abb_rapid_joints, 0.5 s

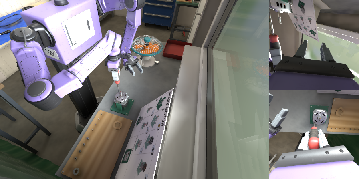R joints 76 36 103 122 -54 -124 -75, 383 -70 228, 0 0 -100, 36 -93 0, 30. L joints 112 -6 8 128 -70 123 -54, 444 68 174, 80 -60 -6, 60 80 -1, 46. Torso joints 828. Base. Camera 721 -513 755, -29 58 -76, 89 46 1
T_ROB_R: MoveAbsJ [76.3,36.3,103.1,121.6,-53.9,-123.9,-74.7], vmax, fine, tool0;
T_ROB_R: g_MoveTo 30.1;
T_ROB_L: MoveAbsJ [111.9,-6.4,7.9,128.3,-70.0,122.5,-53.9], vmax, fine, tool0;
T_ROB_L: g_MoveTo 46.2;
Set_torso [827.9];
Set_base [0.0,0.0,0.0];

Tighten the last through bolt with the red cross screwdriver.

T_ROB_R: MoveAbsJ [88.1,37.0,91.6,120.9,-54.9,-111.3,-5.3], vmax, fine, tool0;
T_ROB_R: g_MoveTo 0.4;
T_ROB_L: MoveAbsJ [111.7,-6.4,7.9,128.0,-70.0,122.5,-53.8], vmax, fine, tool0;
Set_torso [828.8];
Set_base [0.1,0.0,0.0];
